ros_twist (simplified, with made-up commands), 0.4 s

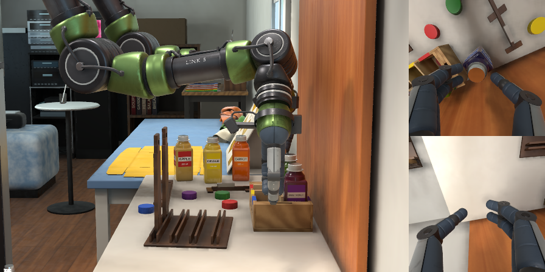R 568 -391 161, 1 7 -100, 7 100 7, 32, tips 0 -25 145, 12 24 147, -12 24 146. L 635 181 140, -4 -6 -100, 56 83 -7, 46, tips 0 32 145, 12 -31 147, -12 -31 147. Base. Camera 475 -1487 425, -2 99 -15, 100 2 0

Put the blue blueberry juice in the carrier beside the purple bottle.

right_twist: {linear: {x: 0.000, y: 0.000, z: 0.000}, angular: {x: 0.00, y: 0.00, z: 0.00}}
right_gripper: {position: 0.031}
right_thumb: {thumb_x: 0.000, thumb_y: 0.000, thumb_z: 0.000}
right_index: {index_x: 0.000, index_y: 0.000, index_z: 0.000}
right_middle: {middle_x: 0.000, middle_y: 0.000, middle_z: 0.000}
left_twist: {linear: {x: 0.001, y: 0.002, z: -0.005}, angular: {x: 0.00, y: 0.00, z: 0.00}}
left_gripper: {position: 0.044}
left_thumb: {thumb_x: 0.000, thumb_y: -0.005, thumb_z: 0.000}
left_index: {index_x: 0.000, index_y: 0.006, index_z: 0.000}
left_middle: {middle_x: 0.000, middle_y: 0.006, middle_z: 0.000}
cmd_vel: {linear: {x: 0.000, y: 0.000}, angular: {z: 0.000}}
